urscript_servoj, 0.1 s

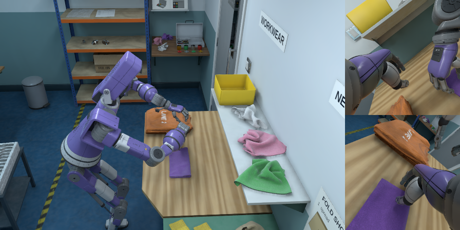R joints 83 10 -67 76 71 -70 -35, 493 96 827, 0 -10 -99, 0 99 -10, 40, tips 15 19 124, 21 74 125, 4 75 126, -12 75 122. L joints 73 73 -60 129 21 -45 62, 524 211 957, 41 -10 -91, -88 23 -42, 31, tips 15 -24 124, 21 -70 125, 4 -69 125, -13 -70 122. Torso joints 419. Base. Camera 362 -1475 2141, 5 83 -56, 100 -5 1
servoj([1.4542, 0.1679, -1.1633, 1.3276, 1.2359, -1.2219, -0.6050]) # right
rq_move(148) # right
set_thumb([0.015, 0.019, 0.124]) # right
set_index([0.021, 0.074, 0.125]) # right
set_middle([0.004, 0.075, 0.126]) # right
set_ring([-0.012, 0.075, 0.122]) # right
servoj([1.2684, 1.2659, -1.0467, 2.2468, 0.3699, -0.7871, 1.0794]) # left
rq_move(174) # left
set_thumb([0.015, -0.024, 0.124]) # left
set_index([0.021, -0.070, 0.125]) # left
set_middle([0.004, -0.069, 0.125]) # left
set_ring([-0.013, -0.070, 0.122]) # left
set_torso([0.419])
set_base([0.000, 0.000, 0.0000])

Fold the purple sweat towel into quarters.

servoj([1.4235, 0.1528, -1.1742, 1.2816, 1.2176, -1.1819, -0.6405]) # right
rq_move(149) # right
set_index([0.021, 0.075, 0.125]) # right
servoj([1.2677, 1.2666, -1.0465, 2.2461, 0.3697, -0.7847, 1.0799]) # left
set_thumb([0.015, -0.023, 0.124]) # left
set_middle([0.004, -0.070, 0.125]) # left
set_ring([-0.013, -0.069, 0.122]) # left
